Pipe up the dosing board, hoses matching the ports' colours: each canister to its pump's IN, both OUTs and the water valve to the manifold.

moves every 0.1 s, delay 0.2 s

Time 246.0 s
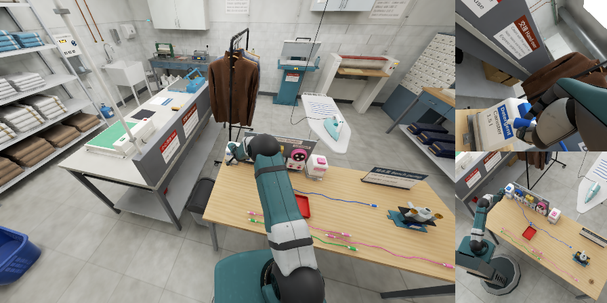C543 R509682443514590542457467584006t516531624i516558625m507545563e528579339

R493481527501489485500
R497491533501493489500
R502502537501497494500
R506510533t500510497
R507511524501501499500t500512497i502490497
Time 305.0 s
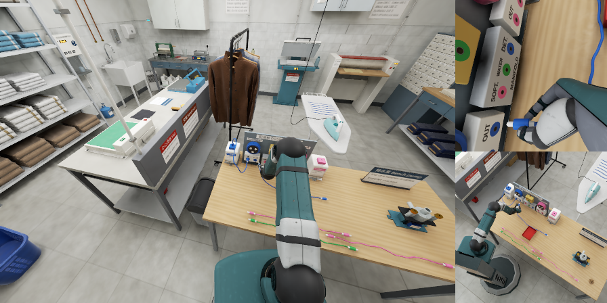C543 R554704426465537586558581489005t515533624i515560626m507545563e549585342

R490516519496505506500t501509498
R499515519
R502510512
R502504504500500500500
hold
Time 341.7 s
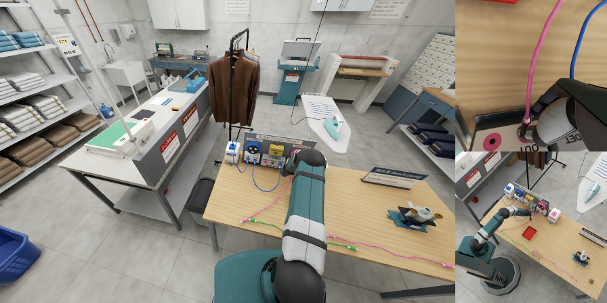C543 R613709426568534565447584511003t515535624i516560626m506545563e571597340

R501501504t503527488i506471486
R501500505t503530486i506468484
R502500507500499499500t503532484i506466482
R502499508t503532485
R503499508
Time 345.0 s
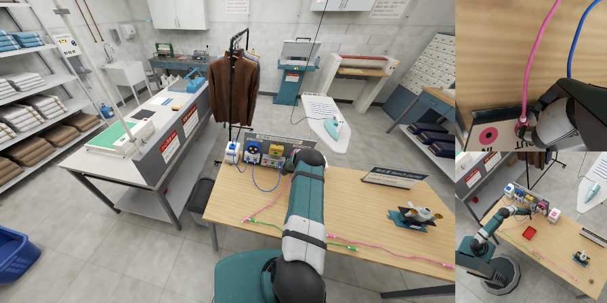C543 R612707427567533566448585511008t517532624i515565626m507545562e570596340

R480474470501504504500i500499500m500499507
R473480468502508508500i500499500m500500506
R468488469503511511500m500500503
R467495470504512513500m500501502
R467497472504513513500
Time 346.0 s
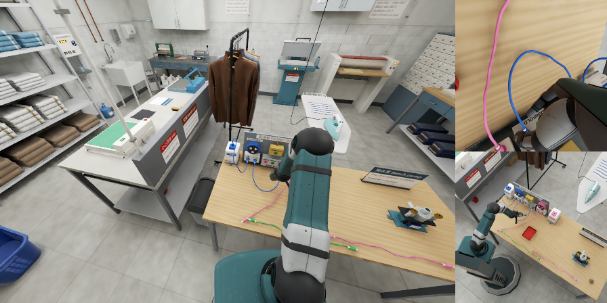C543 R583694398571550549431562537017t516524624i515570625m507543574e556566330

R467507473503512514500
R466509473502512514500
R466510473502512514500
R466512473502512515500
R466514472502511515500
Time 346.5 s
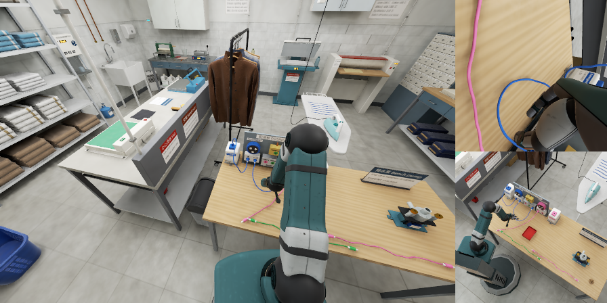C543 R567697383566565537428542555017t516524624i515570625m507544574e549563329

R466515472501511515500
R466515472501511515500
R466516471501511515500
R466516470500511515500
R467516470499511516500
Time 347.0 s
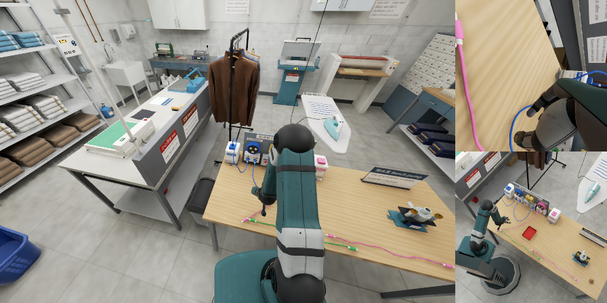C543 R551704370555579528431524569017t516524624i515570625m507544574e543566331

R469515469499511516500
R471513468499510515500
R473511469499509514500
R477509473499508513500
R482507478498507511500
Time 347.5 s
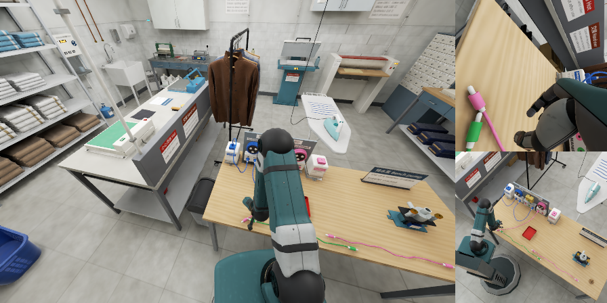C543 R534711354536591518442507581017t516524624i515570625m507544574e534573336

R490504487499504506500
R496502495
hold
hold
R499509501
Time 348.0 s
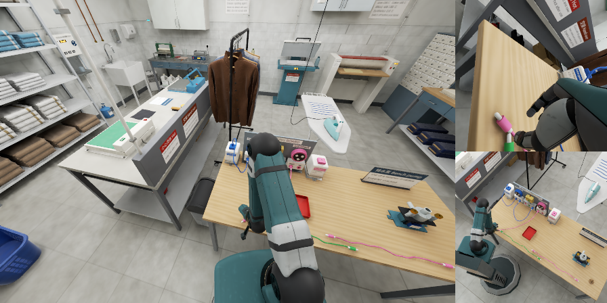C543 R527714345524596514450500586017t516524624i515570625m507544574e527578338

R499518502500501501500
R499523501
R500522501
R500520500
R500517500
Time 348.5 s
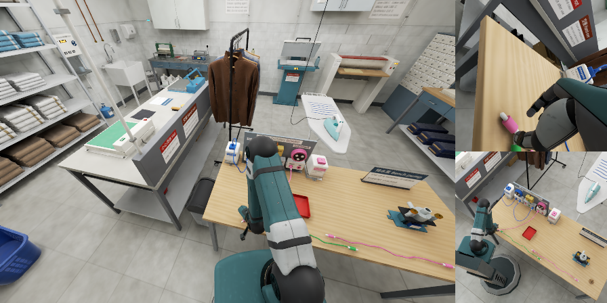C543 R526720345524596514450500587017t516524624i515570625m507544574e527584341

R500510500
hold
R500502499
Rt499500500
Rt500504500i500495500
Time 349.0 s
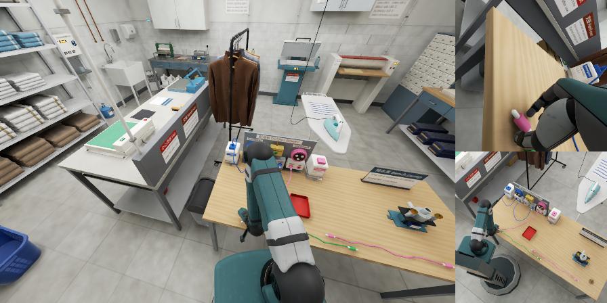C543 R526726345524596514450500587017t515525624i515570625m507544574e526591343

hold
Ri500495500
Rt500504500i500494500
Rt500504500
Rt500504500i501493500
Rt500504500i501492499
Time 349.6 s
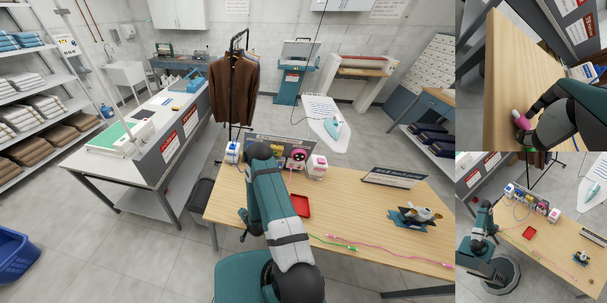C543 R526726345524596514450500587011t515528624i515565626m507544574e526591343

Rt500504500i501492499
Rt500501500i501496499
Rt500504499i501493498m500500499
Rt501508497i502489496m500500497
Rt501510497i502488496
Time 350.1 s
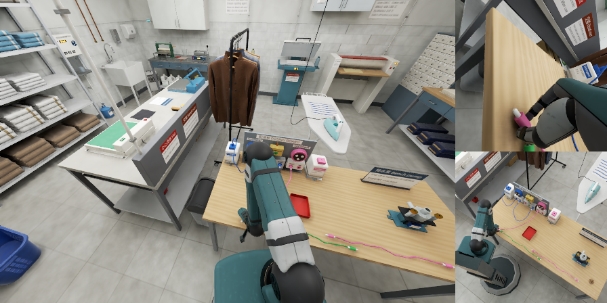C543 R526726345523596514450499587006t515532625i515560626m507544574e526591343

Rm500500497
Rt501511497m500500497
Rm500500497
hold
Rm500500497
R501502500499501500500t501509497i501490497m500500497
R502502503498505503500t501508498i501492498m500500497
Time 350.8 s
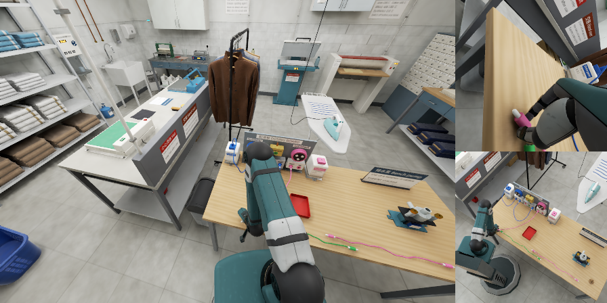C543 R526726345523596514450499587005t515532624i516559625m507544569e526591343

R503503506497510506500t501507498i501493498m500500497
R504504509496515509500t501506499i501495499
R504504511496516510500m500500499
R504504512496517510500i500497499m500500501
R505505512497517510500t501507498
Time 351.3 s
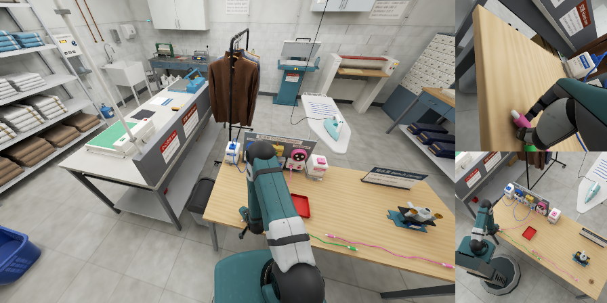C543 R527726347517598508461499592006t515530624i516558625m507544564e528590344

R505505511498517511500t502507498m499500502
R505504511499517511500t501507499i501496499
R505504511500517511500t501507499m500500502
R505504511501517511500
R505504510501517511500
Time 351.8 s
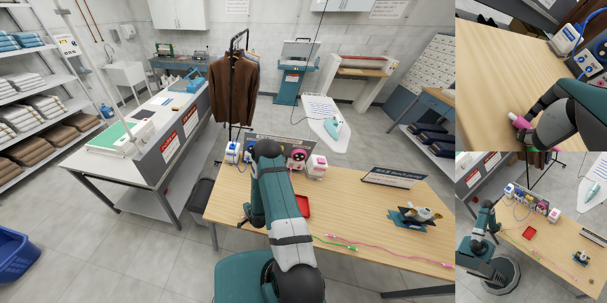C543 R528726352498600499493501600007t515529625i516557625m506544566e533587343

R505505510502517511500i500497499
R505505510503516511500
R505505510503516511500
R505505510504516512500m500500501
R505506511505516512500
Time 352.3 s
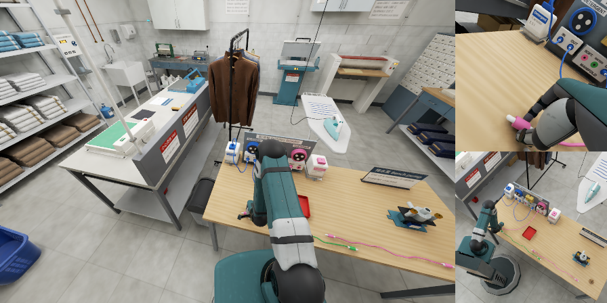C543 R530726356480598504522500598008t514528625i516556625m507544567e537589344

R505506511506516512500
R505506511506515512500
R505506511507515512500
R506507511508514512500
R506507511509514512500
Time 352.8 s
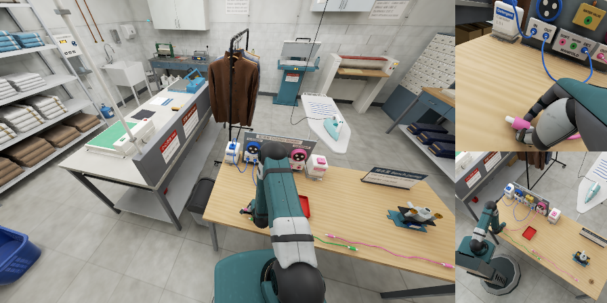C543 R531726361465592517545501589007t515528625i516557625m507544568e539593346

R506507511510513512500
R506506512511512512500t498507498
R507506512512512512500
R507506513512511512500
R507506512513510512500
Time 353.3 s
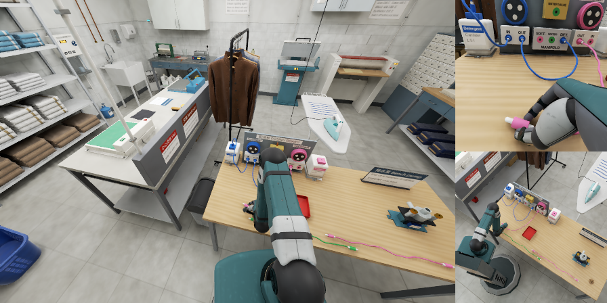C543 R533726367452577542566500575007t517529625i516557625m507544568e542605348

R506506513513509512500
R506506511513508511500
R504505508509505507500
R503503503504502503500
hold
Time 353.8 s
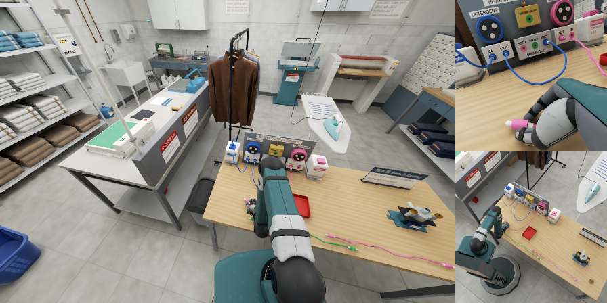C543 R535727373446556563576500565007t517529625i516557625m507544568e543616349

hold
Rt496508498i501494498
R501499502t497513496i502489496
R502491504t497519494i503483493m500500498
R504481507499501501500t499520494i503482493m500500497
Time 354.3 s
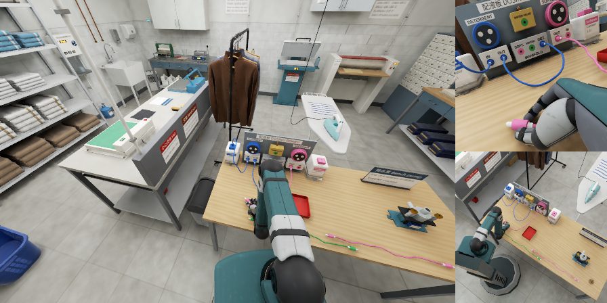C543 R535727374446553566577500563007t516529625i516557625m507544568e544619349

R507472511497504506500t501513496i502487495
R508467515496507510500t503509498i501492497m500500497
R509468516495509513500
R510471516493510515500m500501498
R511472516493511515500
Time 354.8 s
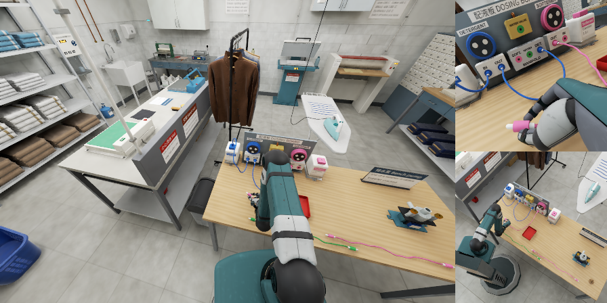C543 R538713380445550567582513556006t512530624i516557625m507544564e545600347

R512471517493511515500
R513471517494512514500i502491497
R515470517494512514500
R516471516493512514500t503510498
R516474516493513514500t503509498
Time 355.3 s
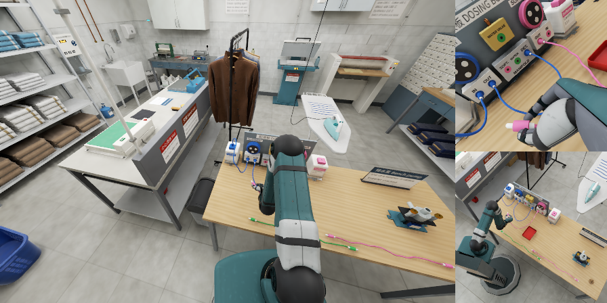C543 R544699388447544572584539539006t513530624i516557625m507545563e547582341

R516480518494513513500t503511497i501490496
R517488521494513513500t502513497i501488496
R518498525494514513500t502511497i501490496
R519506528494514513500t502510498i501491497
R520515531494514512500t503512497i502489496
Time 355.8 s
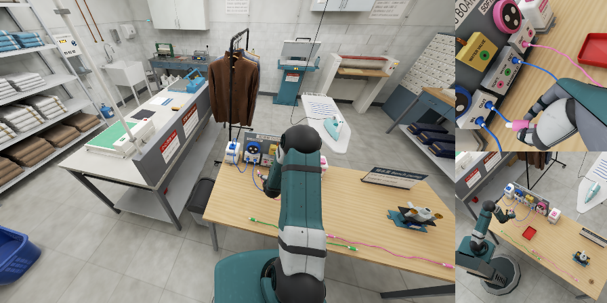C543 R553688399455539580576564511006t514530624i516557625m507545563e550566331

R521523533494514512500t503514496i502487495
R522529536494515512500t503515496i503485495
R522532537495514511500t503517495i503483493
R519531536496511508500t503519494i503482492
R516528533497508505500
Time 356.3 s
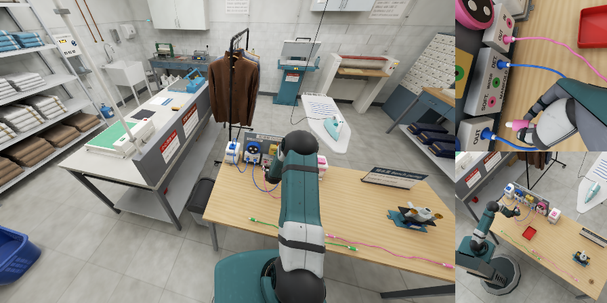C543 R562698415467539586562577489006t514530624i517557625m507545563e553574336

R512522528
R508517521i503483493
R504510512500500500500
R502504504t503516495i503486494
Rt502511498i502490497m500500499
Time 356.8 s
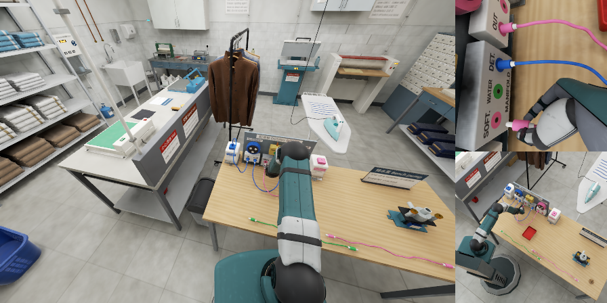C543 R569710430472540587556581480006t514530624i516556625m507545563e556592343

Rt502509498i501492497
hold
R500501501499500500500t502511497i501489496m500500501
R502501505496500501500t503516495i503485494
R503501509493500501500t503517495i503484494
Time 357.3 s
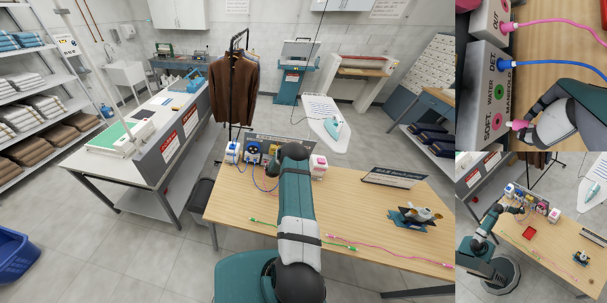C543 R569710430472541587556581480006t514530625i516557625m507545562e556592343

R503500510493500501500i503483494
R502499508494500501500t502517495i502483493
R502499504496500501500
hold
hold
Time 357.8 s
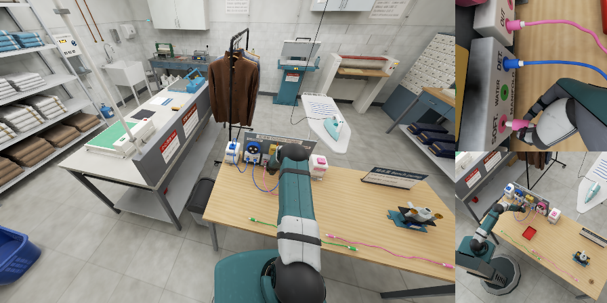C543 R570710434471548583554579472006t514530625i516556625m507545563e556593344

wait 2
R499501501
R499500502
R500500502
R500500502
R501501503
R501501505
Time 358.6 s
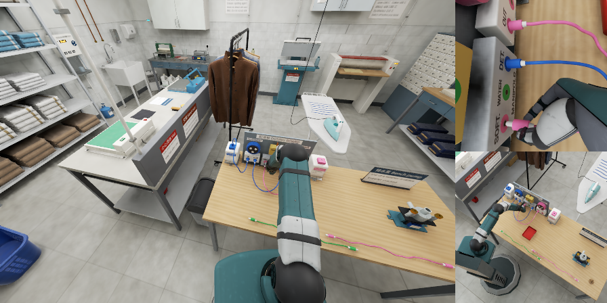C543 R570710434471549582554579472006t514530625i516556625m507545563e556593344

hold
hold
Rt503519494i503482492m500500499
Rt503517495i503483493
hold
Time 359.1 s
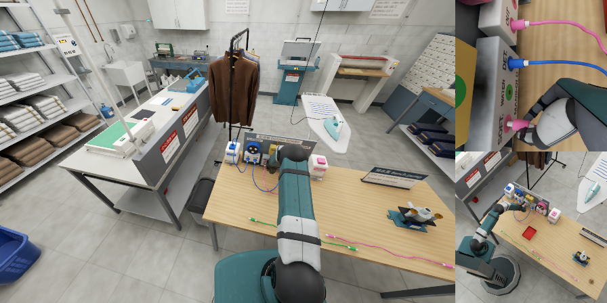C543 R570710436471549582554579472006t514530625i516556625m507545563e556594344

Rt503519494i503482492
R501501501t504524492i505477490
R501501503t503517495i503484494
R501501504t503518494i503483493
R501501506t504521493i504479491
R502500507t505524492i505476489
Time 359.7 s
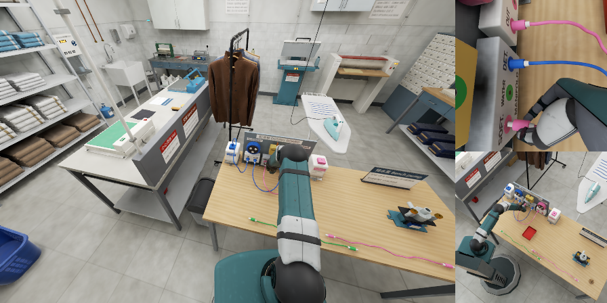C543 R571710436471549582554579471005t514531625i516556625m507545562e556595344

R502499508t506527490i506473487
R501499508t507530488i506471484
Rt507533486i507468482
hold
Rt507532486i507469483
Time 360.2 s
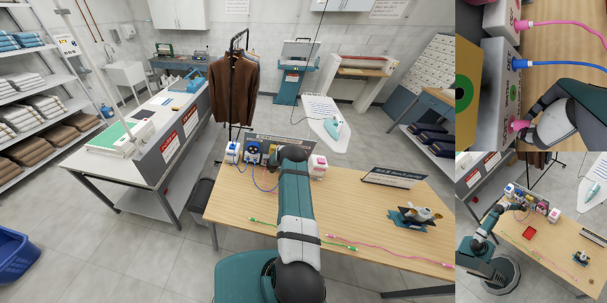C543 R571709438471549582554579471004t513532624i516556625m507545562e556596345

hold
R501500506t508536483i508465478
R502499509t508537482i508464477
R502498512
R502498514i508464478
R502497516t509537482
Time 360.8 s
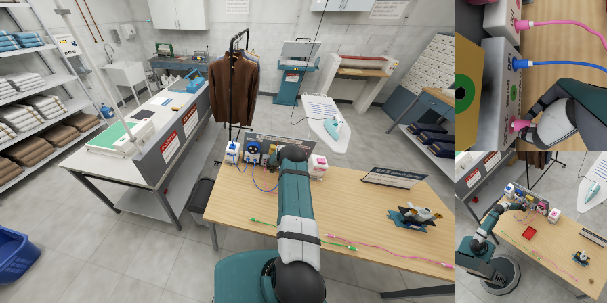C543 R571709438471550582554579471004t512533624i516557625m507545562e557596345

R502497517
R502497517
hold
Rt515533484i508463478
R499499511
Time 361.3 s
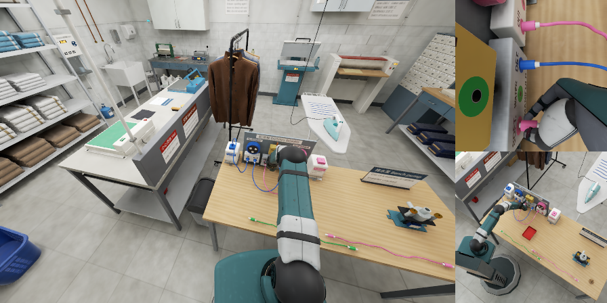C543 R572709441471550582554579470000t504536622i516558625m507545562e556598345

hold
R499500507t515528488i507467482
R500501501502500500500t514525490i506470485
R501502499t513523492i505472487
R500501500501500500500t513521492i505474488
Rt512521493i504476489
